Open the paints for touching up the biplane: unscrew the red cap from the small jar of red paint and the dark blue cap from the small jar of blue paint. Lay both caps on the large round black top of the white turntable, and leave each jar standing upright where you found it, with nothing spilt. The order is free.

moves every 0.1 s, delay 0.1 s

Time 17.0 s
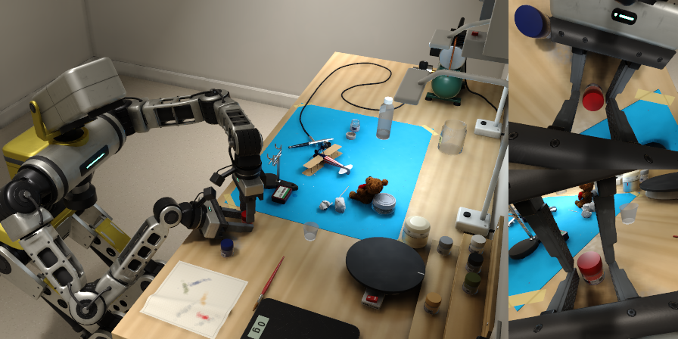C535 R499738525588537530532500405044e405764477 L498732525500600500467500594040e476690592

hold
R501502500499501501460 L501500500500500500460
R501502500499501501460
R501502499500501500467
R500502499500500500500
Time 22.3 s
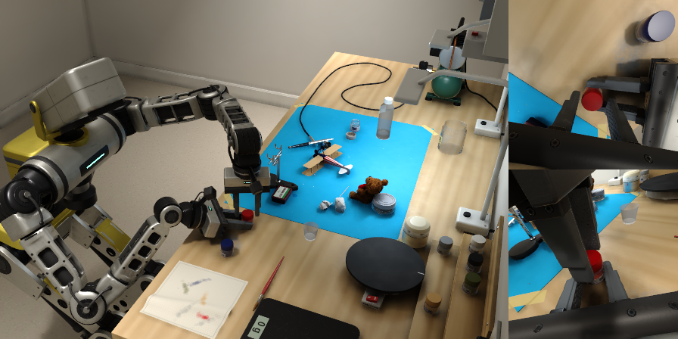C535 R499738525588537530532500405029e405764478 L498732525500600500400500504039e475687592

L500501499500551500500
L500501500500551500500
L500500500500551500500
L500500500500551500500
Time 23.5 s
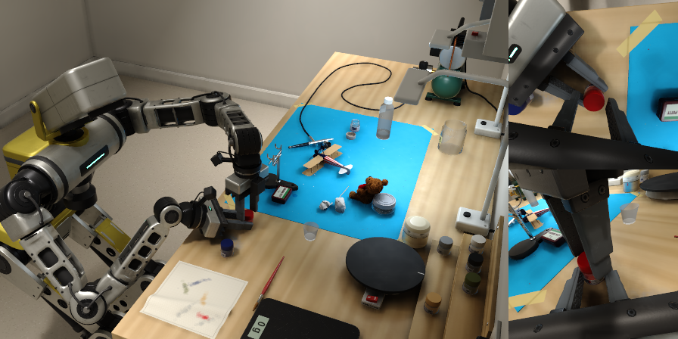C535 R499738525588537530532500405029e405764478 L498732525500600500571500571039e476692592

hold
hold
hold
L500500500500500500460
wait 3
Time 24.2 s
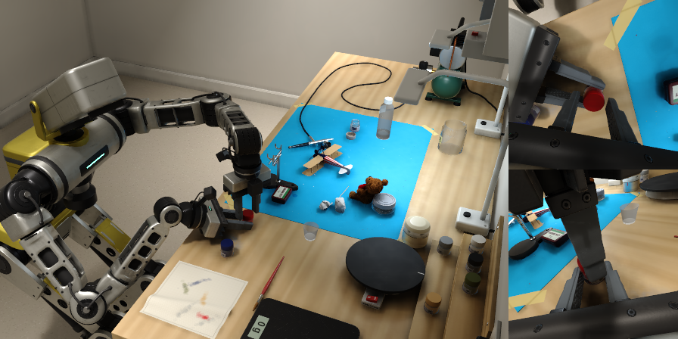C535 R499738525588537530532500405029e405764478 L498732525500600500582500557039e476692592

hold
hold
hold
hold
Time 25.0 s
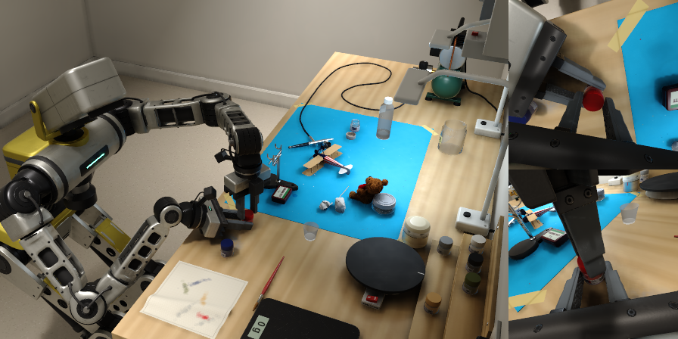C535 R499738525588537530532500405029e405764478 L498732525500600500573500568030e476692592

L500500499500452500500
L500500500500451500500
L500500500500451500500
L500500500500451500500
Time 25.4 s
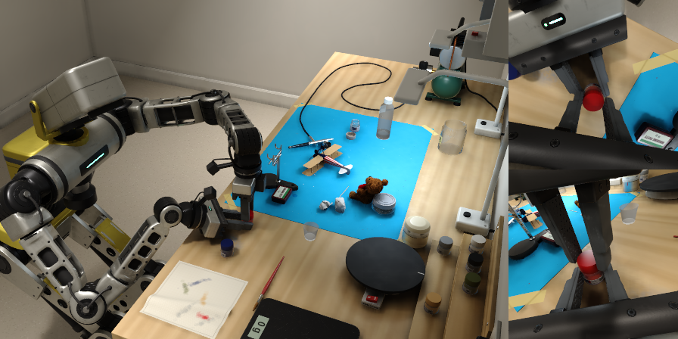C535 R499738525588537530532500405029e405763478 L498732525500600500513500599030e476690592

L500500500500451500500
L500500500499451500500
L500500500499451500500
L500500500499450500500
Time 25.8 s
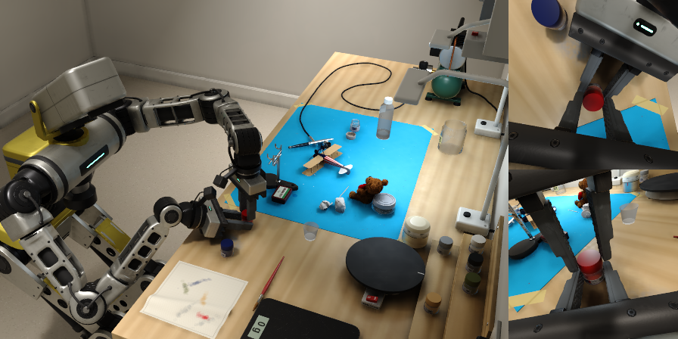C535 R499738525588537530532500405029e405763478 L498732525500600500443500582030e476690592

L500500500500450500500e498494501
L500500500500451500500
L500501500500451500500
L500500500499451500500
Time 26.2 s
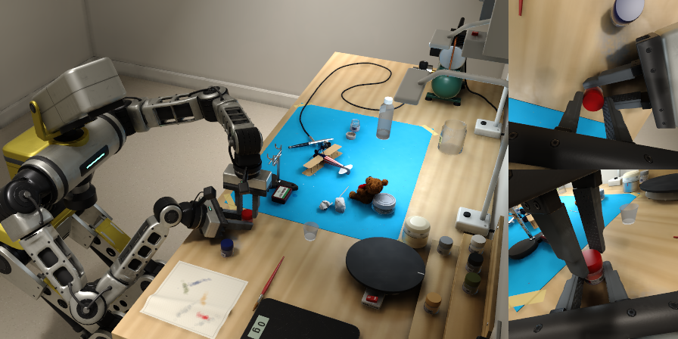C535 R499738525588537530532499405029e405764478 L498731525500600501402500521030e475688592

L500498500499462500500
L500494501500482500500
L500492500
hold
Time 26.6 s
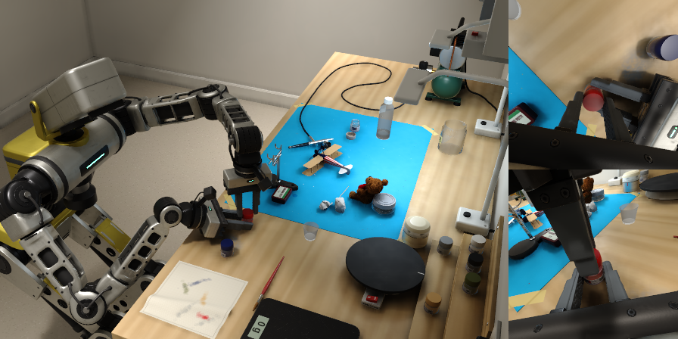C535 R499738525588537530532500405029e405764478 L498730525500600500405500468030e475686592

L500499500500500500500
hold
hold
R500502499500500501512
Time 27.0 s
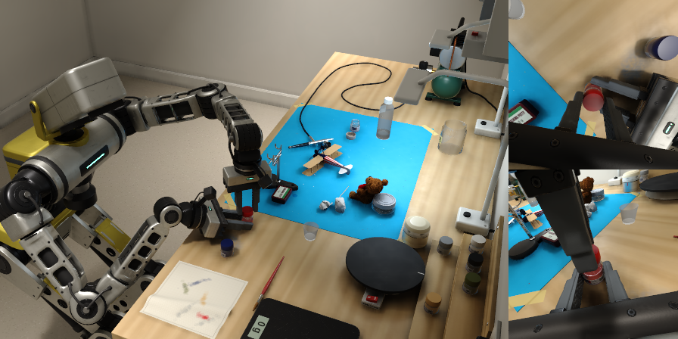C535 R499738525588537530532500405029e405764478 L498729525500600500405500468030e474686592

hold
hold
hold
R500499499500500500500
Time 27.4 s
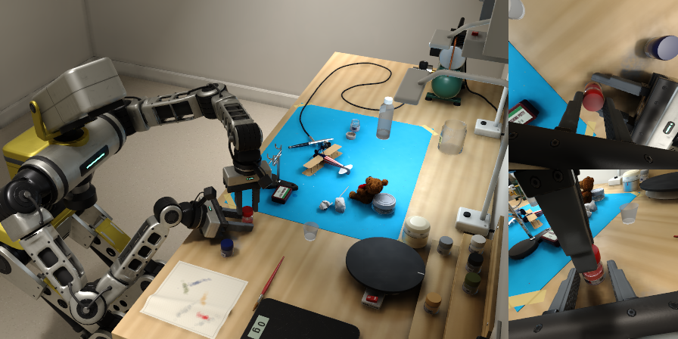C535 R499738525588537530532500405041e405764478 L498729525500600500405500468030e474686592

R500495499500500498500
R500488500501500495500
R500482500502500493500
R500481500503500493500
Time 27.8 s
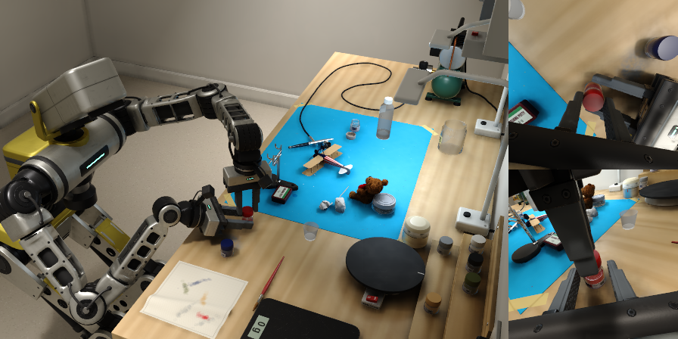C535 R499735525590532530532500405041e405764477 L498729525500600500405500468030e474686592

R500483500502500494500
R500488501501500496500
hold
hold
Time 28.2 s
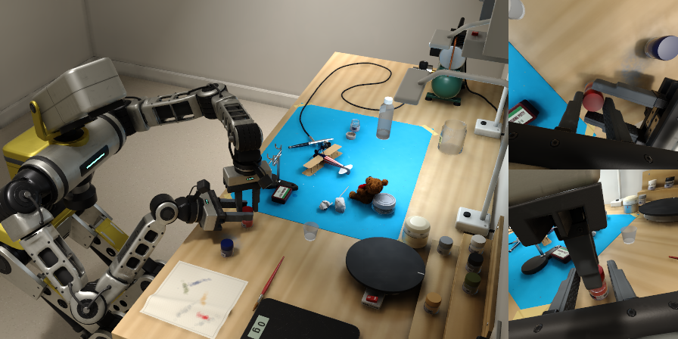C535 R499728525592525531532500405041e405763478 L498729525500600500405500468030e474686592

hold
R500500500500500499496
hold
R500500499500500500496
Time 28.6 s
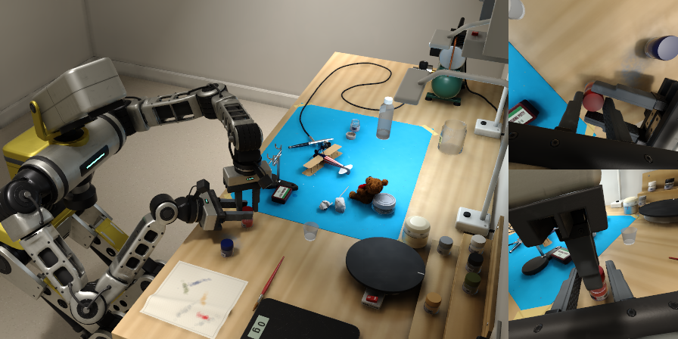C535 R499728525592524531532499405037e405764478 L498729525500600500405500468030e474686592

hold
R500500500500500500496
hold
R500500499500501500496
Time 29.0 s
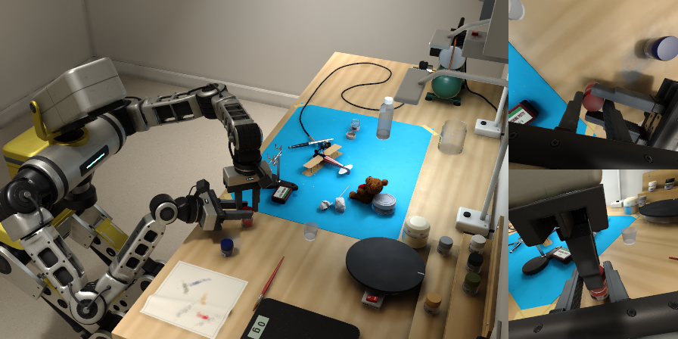C535 R499728525592524531532500405030e405764478 L498729525500600500405500469030e474686592

hold
hold
R500500499500500500500
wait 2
L500501501500500500510
hold
L500500500
hold
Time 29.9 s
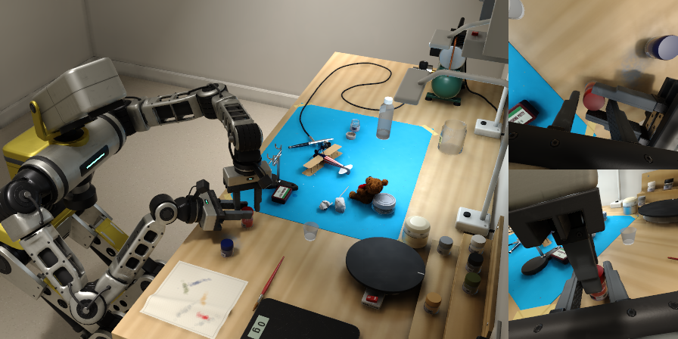C535 R499728525592524531532500405030e405764478 L498729525500600500405500468040e474686592

L500498499
L500491500
L500483500
L500479500
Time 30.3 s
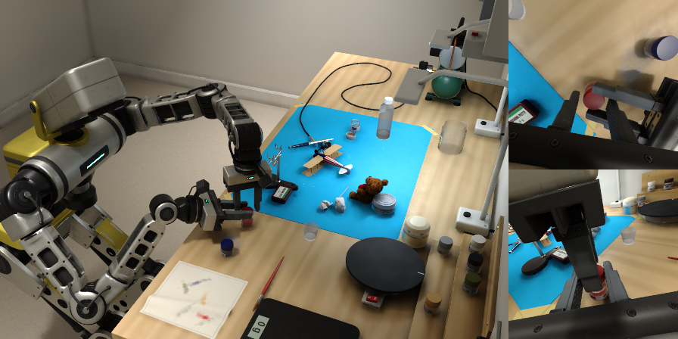C535 R499728525592524531532500405030e405764478 L498728525500600500405500468040e474685592

L500480502
L501486513501504500500
L502493525500508500500
R501496500499500502500 L502496533500511500500
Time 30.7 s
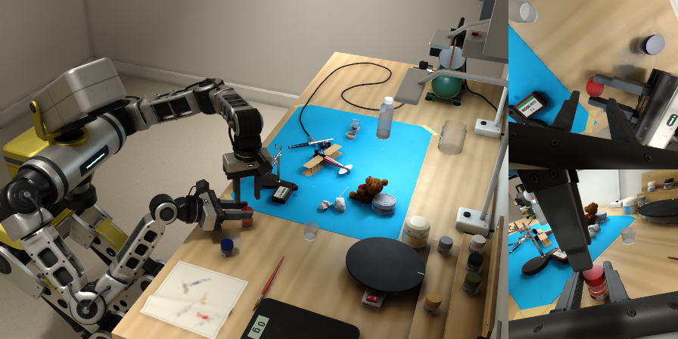C535 R499728525592524531532500405030e405764478 L498720527500600500404500471040e473682592

R503490500499500505500 L502496536500512500500
R505482498498500509500 L502496535500511500500
R509478495496501512500 L502497530500513500500
R521478487496502513500 L501498518501527501500
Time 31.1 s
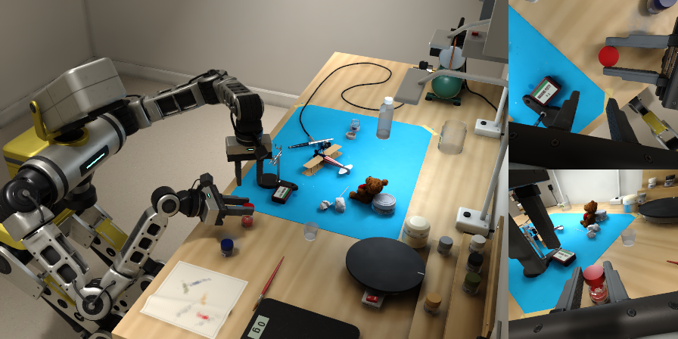C535 R500724525590531530532500405030e411758478 L499718542500600500401500487040e475682608

R533481480496503512500 L500500506501541501500e498497506
R540487475497504510500 L500501500500548500500e498493501
R543494473498505507500 L500499500500550500500
R545500471499507503500 L500500500500550500500
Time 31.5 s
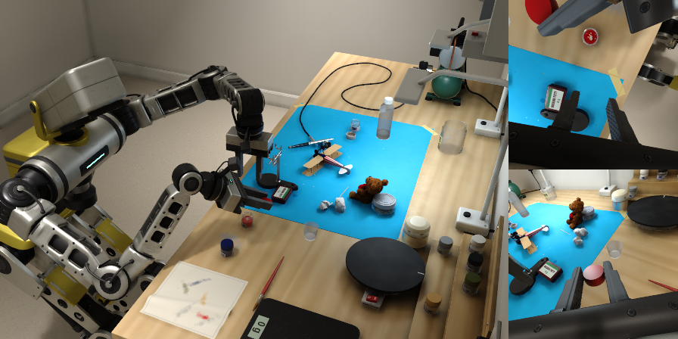C535 R513716517584549524528500404030e424741478 L499717547500600500409500541040e474681612

R546503470500508500500 L500501499500550500500e501503499
R545505471500508498500 L500500500500550500500e498496500
R545507470500509496500e509477504 L500500500500550500500
R545509469500510493500e506479504 L500499500500550500500
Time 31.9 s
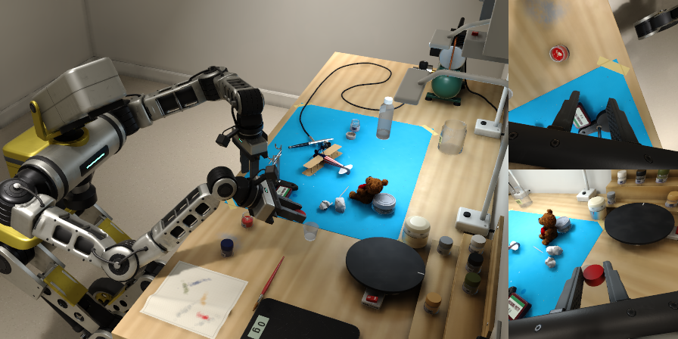C535 R533717505584552516518500402030e430729481 L499718547500600500462500592040e474681612

R544511469500510489500e506482507 L500500500500550501500
R538513473500510487500e505488509 L500500500500549500500e499497500
R532513476500509486500e504490511 L501501500500549500500
R524515483500506487500 L500500500500550500500
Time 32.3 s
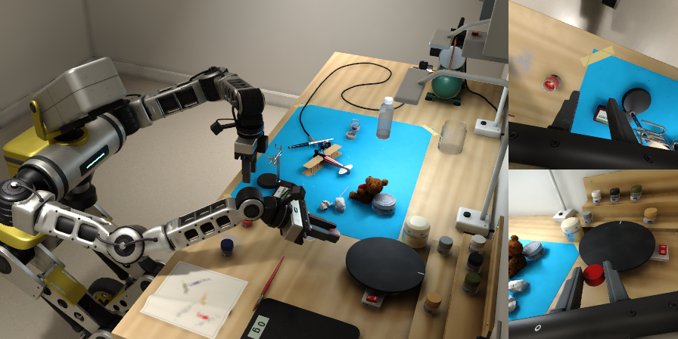C535 R552721493592540503503500400030e433720484 L499717546500600500535500593040e475682612

R518517488500504490500 L500500500500547500500e501502499
R511515495499502493500 L500500500500529500500
R506511499499500496500 L500500500500510500500
R503507499499500498500
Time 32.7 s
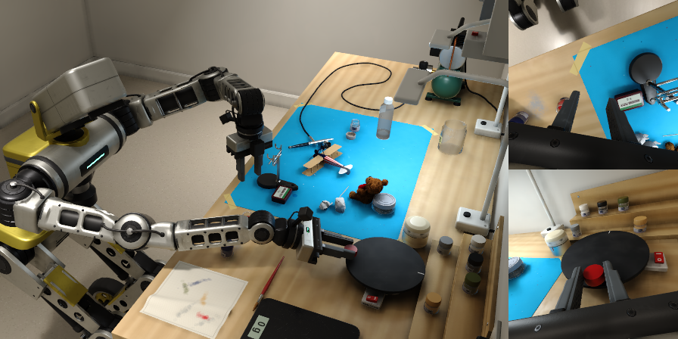C535 R560727487597526497497500400030e435717491 L499717547500600500584500555040e475682611

hold
hold
hold
R500501501500500500510
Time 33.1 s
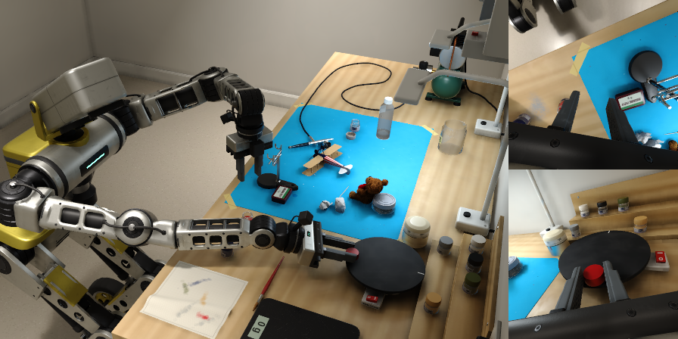C535 R561729487597524497497499400030e436716493 L499717547500600500584500554040e475682611

R500501501500500500509
hold
hold
R497499499501500501500
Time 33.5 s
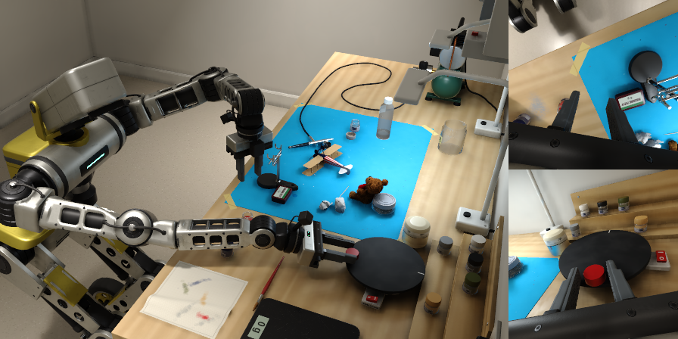C535 R561729487597524497497499400039e436717493 L499717547500600500584500554040e475682611

R492498499501500504500
R488499498500500506500
R485500498500500507500
R487501493500500507500
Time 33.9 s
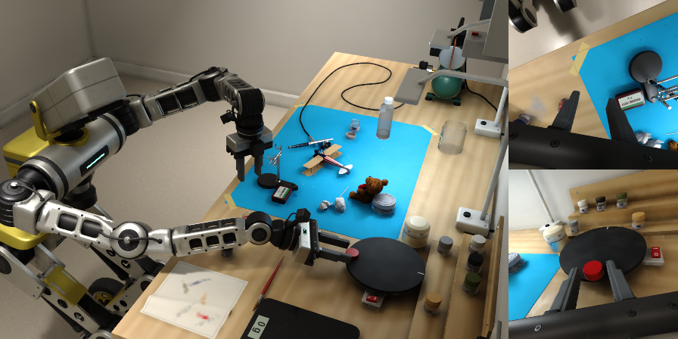C535 R557728487595530497497500400039e434721487 L499717547500600500584500554040e475682611

R492500488
R497500487
R501501489500500499500
R506499494500500496500
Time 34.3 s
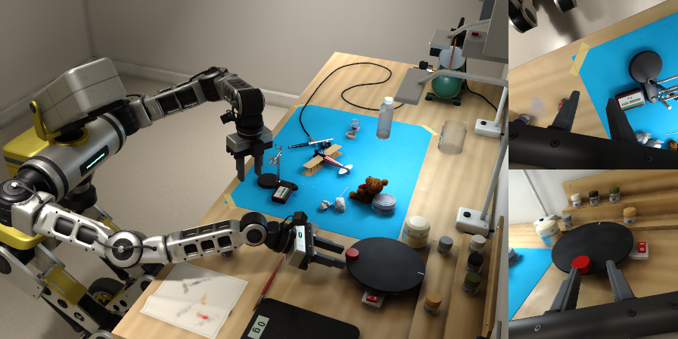C535 R554729482594535497497499400039e432723481 L499717546500600500584500554040e475682611

R512499498500500493500
R514500500500499492500
R512500500500499492500
R508500498499501493500
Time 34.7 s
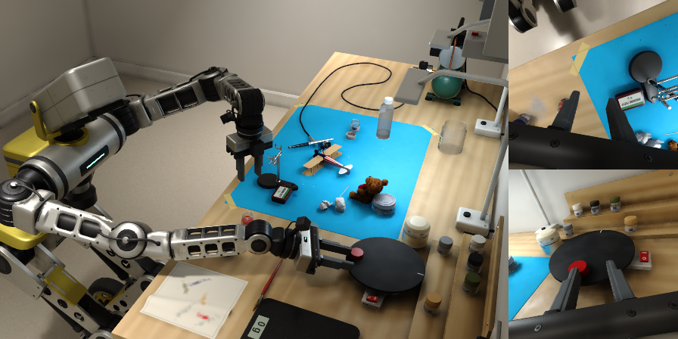C535 R559729481597525498498500400039e434720486 L499717547500600500584500554040e475682611

hold
hold
hold
R497496500501499503506
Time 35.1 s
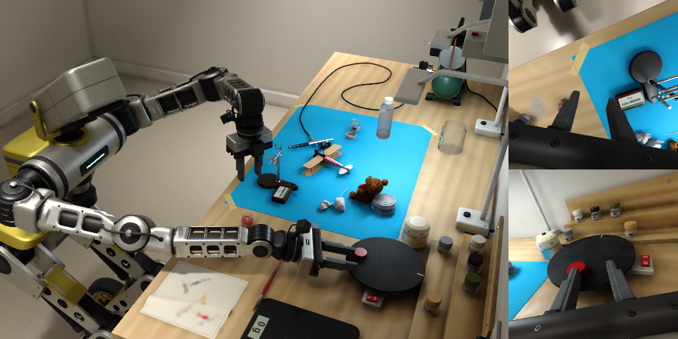C535 R561728481598520497497499400039e435718489 L499717547500600500584500554040e475682611

R492493501501499507500e495501481
R484490502500498512500e492501474
R476487503500496514500e490502471
R465484505500494514500e486505466
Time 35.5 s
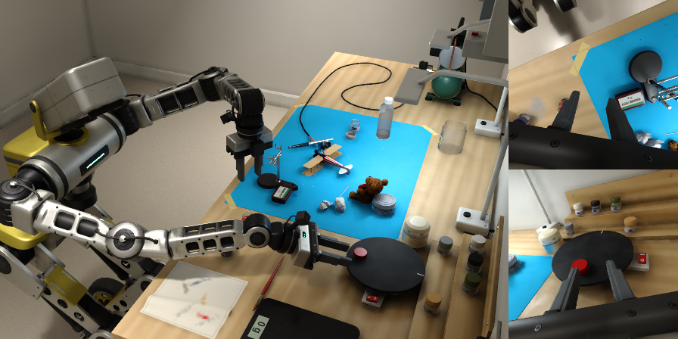C535 R556725482594533499499499400039e433718482 L499718547500600500584500554040e475682611

R456485508500491514500e482504463
R451488510500490511500
R448492510500490507500
R447495509500492505500 L500500500
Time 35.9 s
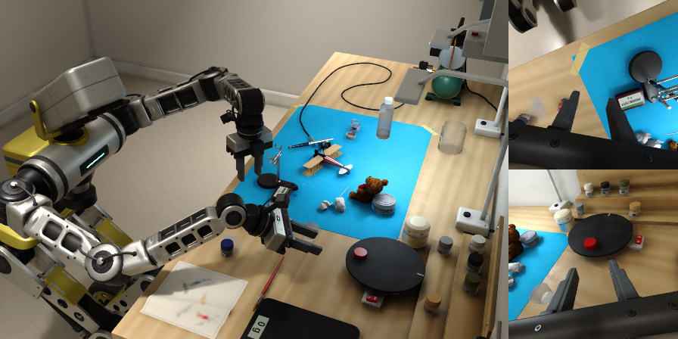C535 R536719485587549510511500401045e426721467 L499717547500600500584500554040e475682612

R448496509500492503500
R448497510500493502500
R448499509500493501500
R448500509500494500500
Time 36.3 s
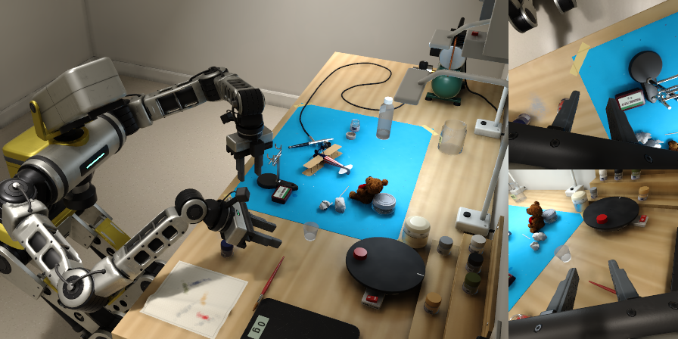C535 R513718488584552518521499402045e413727453 L499717547500600500584500554040e475682612

R448501508501494498500
R449504508502495496500e464519484
R451506508502497494500e461522487
R458510507502498493500e459520489
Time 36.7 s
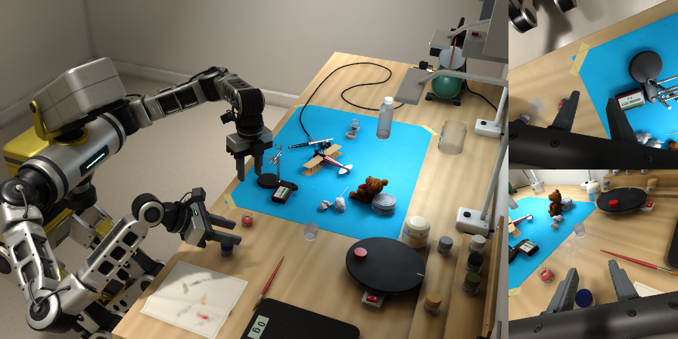C535 R490719491584548525528500404045e398733444 L499717547500600500584500554040e475682612

R465514505502498493500
R476516504502499494500
R486515502502499495500
R494509501
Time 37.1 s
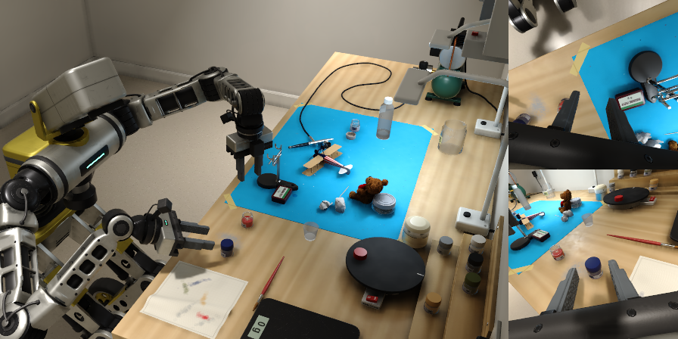C535 R477725493588539527530500405045e381741440 L499717547500600500584500554040e475682611

hold
hold
R500500500
R500501500 L500500498
R503506501 L497501490500499500500
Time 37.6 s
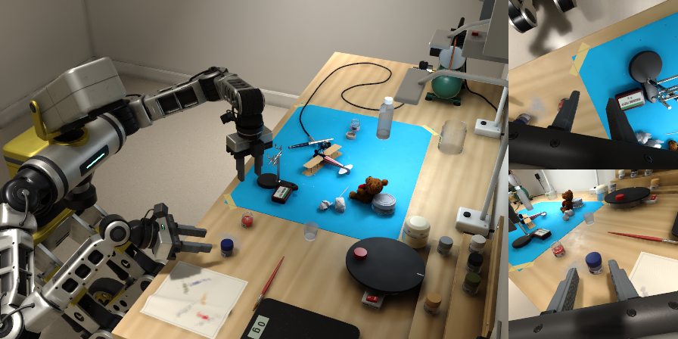C535 R476727493588537528530500405045e378742440 L499717546500600500584500554040e475682611

R506511502 L494502479500498500500
R510516503 L491503467500498500500
R514519504 L489503458500497500500
R518516505 L487503451500497500500
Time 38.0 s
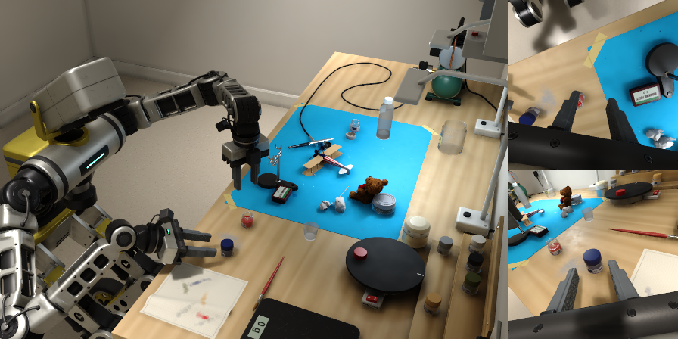C535 R479732495588537528530500405045e378745441 L496718535500600500583500556040e475682604

R519511505 L486504448500497500500
R515508505 L485504448500497499500
R511507503 L486504450500497499500
R506505502 L488504456499497500500
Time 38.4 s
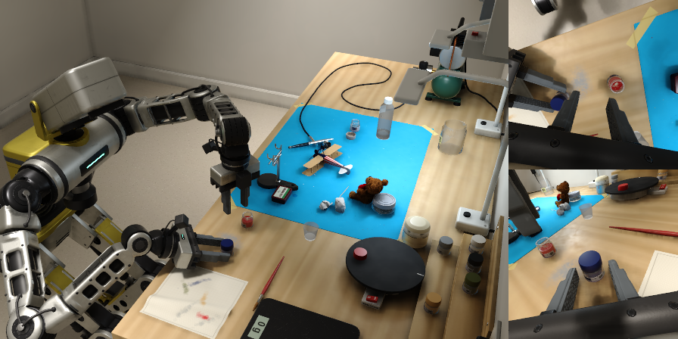C535 R486737497588537528531500405045e384749445 L490720513500600501580500560040e470682582

R502503500 L491503464499498500500
R500502500 L493502474500498499500
L495502482500498499500
L498501491
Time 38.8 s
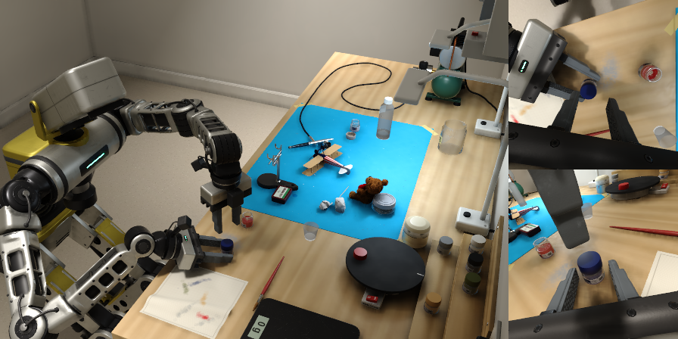C535 R487738497588537528530500405045e385750446 L487721499500600501577500563040e461684564

L500500497
hold
hold
L501509500
L501518500
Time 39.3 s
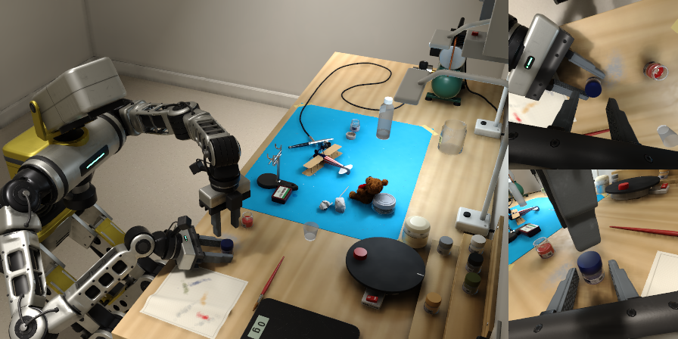C535 R487738497588537528530500405045e384750446 L486721497500600500577500564040e459684561

L500523500
L500522500
L500516500
L500509500
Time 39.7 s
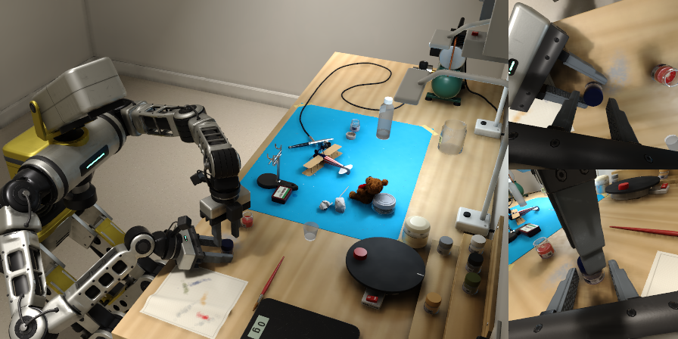C535 R487738497588537528530500405045e384750446 L487730497500600500577500564040e462688564

L500504500
hold
L500500500
hold
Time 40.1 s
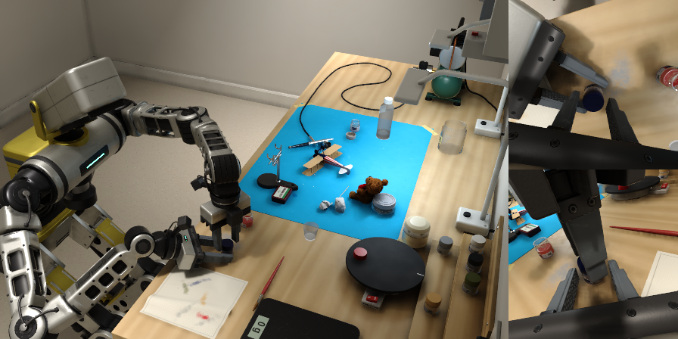C535 R487738497588537528530500405045e384750446 L487733497500600500577500564040e463689564

R500502500500500500460 L500500500500500500460
R500502500500500500460
R500502499499501501469
hold
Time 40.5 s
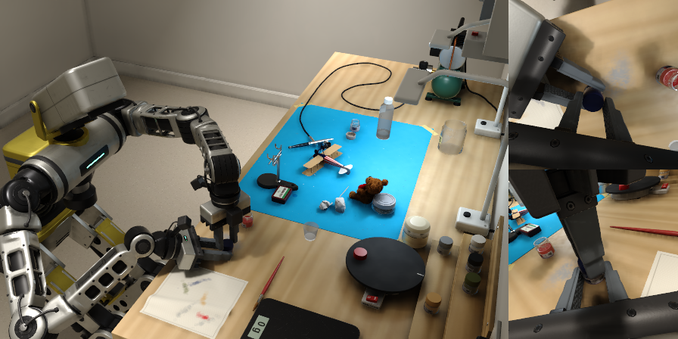C535 R487738497588537528531500405029e384750446 L486732497500600500577500564030e463689564

R500502499500500500500 L500500500500498500500
L501500500500490500500
L501500500500480500500
L501500500500469500500
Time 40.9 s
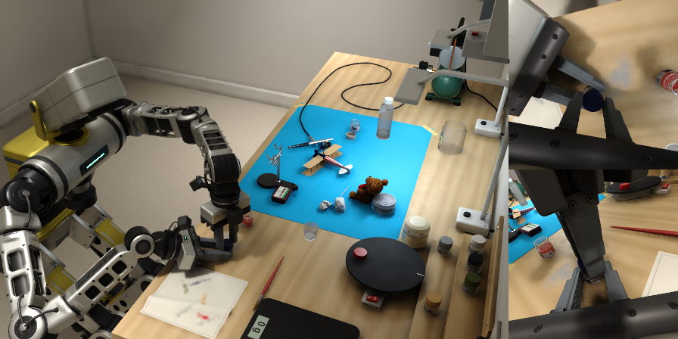C535 R487738497588537529532500405029e384749446 L486732497500600500571500570030e463689564

L501500500500461500500
L501500500500454500500
L501500500500448500500
L501500500500446500500e498494500
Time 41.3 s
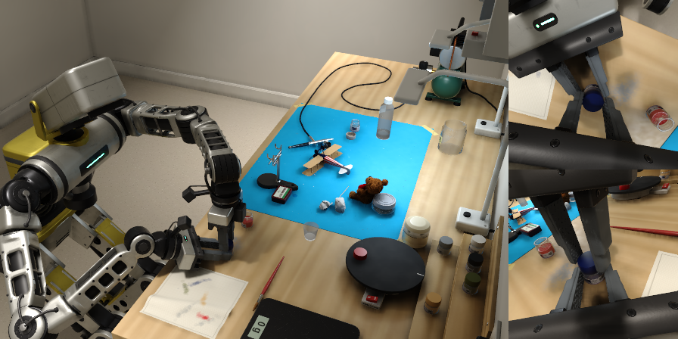C535 R487738497588537529531500405029e384750446 L486732497500600500518500598030e463689564

L501500500501446500500
L501500500501446500500
L501500501500446499500
L501500501500446499500
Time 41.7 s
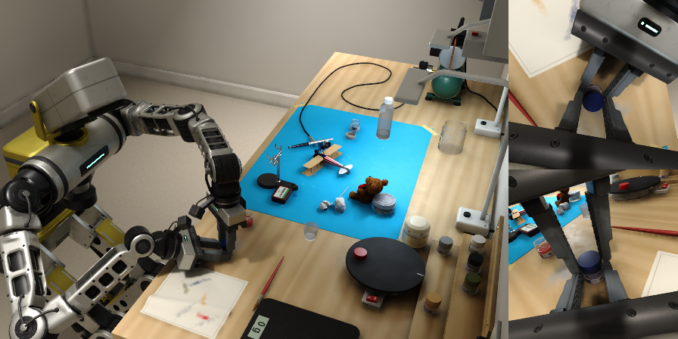C535 R487738497588537528531500405029e385750446 L486732497499600500440500580030e462687564

L501500501501446500500
L500500501501446500500
L500500501501446500500
L500500501501446500500
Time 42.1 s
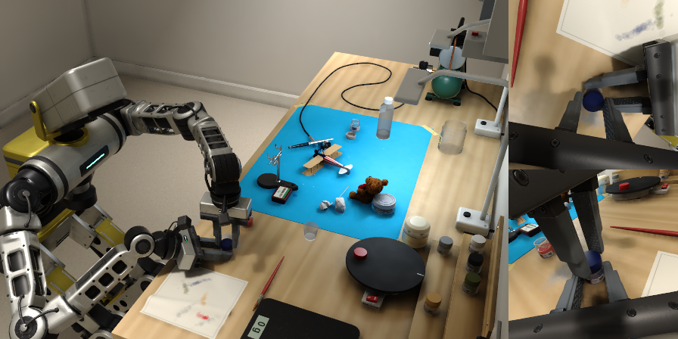C535 R487738497588537529531500405029e385750446 L487732497500600499401500511030e462686564

L500500501501446500500
L500500501501446500500
L500500501501446500500
L499500501501446500500
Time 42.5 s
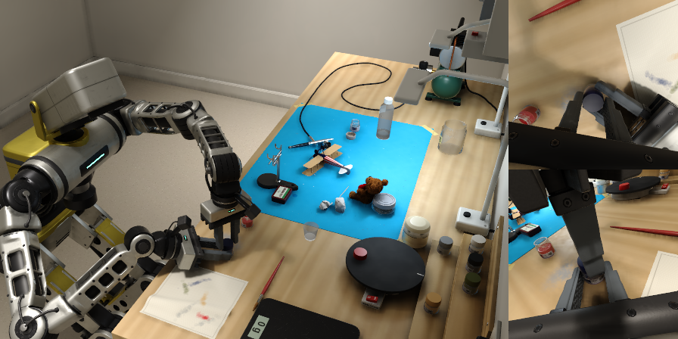C535 R487738497588537529531500405029e385750446 L487732497500600499424499435030e461685564

L499500501501446500500
L499500501501446500500
L499500501501450500500
L499500500501469500500
